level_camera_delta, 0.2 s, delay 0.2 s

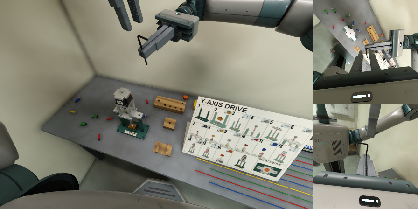R -34 156 321, -67 26 -70, -73 -1 69, 3. L -55 75 301, 17 97 19, 66 -26 70, 22. Base. Head 9 50. Camera 1397, 0 77 64, 100 0 0

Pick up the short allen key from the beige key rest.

R500499501498500499497 L500502500500501500500 B500500500 E500499
